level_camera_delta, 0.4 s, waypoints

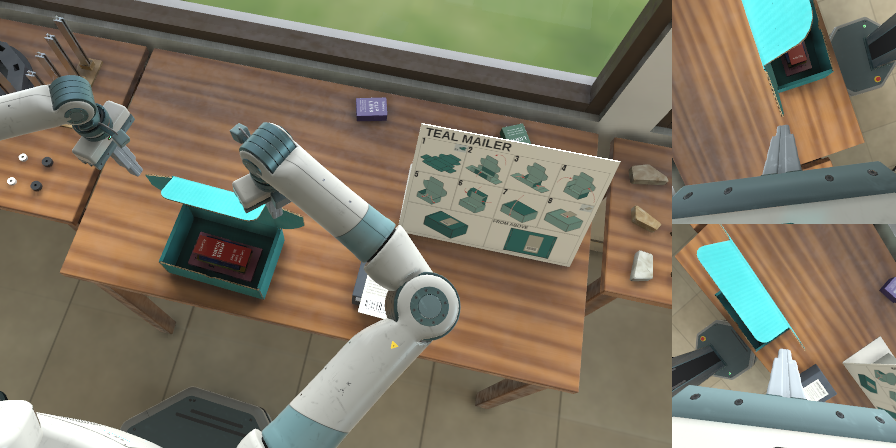R -123 1075 458, -6 100 4, 86 3 52, 0. L -448 1172 598, 12 99 -3, -43 2 -90, 0. Base. Camera 1368, 0 93 37, 100 0 0

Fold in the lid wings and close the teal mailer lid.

R575551513506424502501 L502503499500500500500 B500500500
